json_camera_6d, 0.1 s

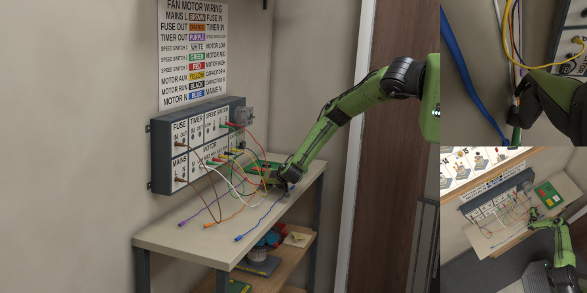R 234 166 1917, 31 39 86, -88 -22 42, 11, tips 16 29 106, 18 66 107, 7 44 74, -10 41 66. Base. Camera 647, 2 -97 -25
{"arm": {"position": [0.234, 0.166, 1.917], "rotation": [-0.352, 0.893, -0.279, -0.881, -0.216, 0.420], "gripper": 0.011, "thumb": [0.016, 0.029, 0.106], "index": [0.018, 0.066, 0.107], "middle": [0.007, 0.044, 0.074], "ring": [-0.010, 0.041, 0.066]}, "base": [0.000, 0.000, 0.000]}

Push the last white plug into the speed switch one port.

{"arm": {"position": [0.233, 0.170, 1.918], "rotation": [-0.352, 0.891, -0.287, -0.881, -0.212, 0.423], "gripper": 0.007, "thumb": [0.017, 0.033, 0.106], "index": [0.018, 0.062, 0.107], "middle": [0.007, 0.043, 0.073], "ring": [-0.010, 0.041, 0.066]}, "base": [0.000, 0.000, 0.000]}
